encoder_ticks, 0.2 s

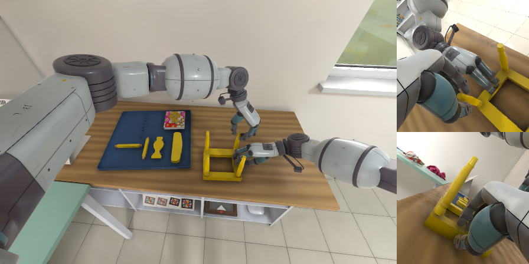R joints 80 52 -91 84 -21 52 69, 632 -141 35, -2 57 -82, -5 82 57, 18, tips 21 38 153, 30 77 154, 6 77 155. L joints 106 16 -99 79 108 -62 -52, 703 -117 154, 6 19 -98, 31 93 20, 16, tips 22 -40 153, 34 -76 154, 9 -76 154. Torso joints 497. Base. Head 6 46. Camera 183 9 686, 69 7 -72, 10 -99 0
2959,2639,1010,3005,1815,2641,2838,18,21,38,153,30,77,154,6,77,155,3250,2233,925,2944,3273,1337,1458,16,22,-40,153,34,-76,154,9,-76,154,497,0,0,2048,2117,2572

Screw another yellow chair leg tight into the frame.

2961,2635,1005,3000,1809,2639,2844,15,21,39,153,30,77,154,7,71,152,3278,2266,883,3014,3197,1450,1731,16,22,-40,153,34,-76,154,9,-76,154,496,0,0,2048,2116,2572
